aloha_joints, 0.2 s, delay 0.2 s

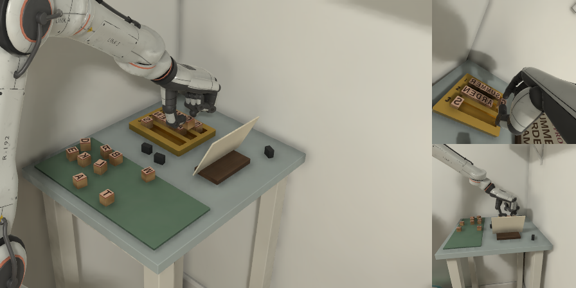R joints -9 17 107 -57 25 60, 724 53 61, 12 -3 -99, 96 -27 13, 7, tips 24 46 155, 25 85 157, 9 64 89, -14 60 79, -31 60 72. Torso joints 386. Camera -270 -539 769, 74 38 -55, 49 -87 6
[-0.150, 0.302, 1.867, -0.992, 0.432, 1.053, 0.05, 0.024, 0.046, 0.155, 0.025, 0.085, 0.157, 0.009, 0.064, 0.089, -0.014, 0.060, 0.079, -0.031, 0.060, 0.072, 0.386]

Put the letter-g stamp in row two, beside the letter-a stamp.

[-0.135, 0.315, 1.870, -0.952, 0.361, 1.017, 0.00, 0.025, 0.051, 0.153, 0.026, 0.080, 0.155, 0.009, 0.064, 0.089, -0.015, 0.061, 0.079, -0.031, 0.060, 0.072, 0.386]
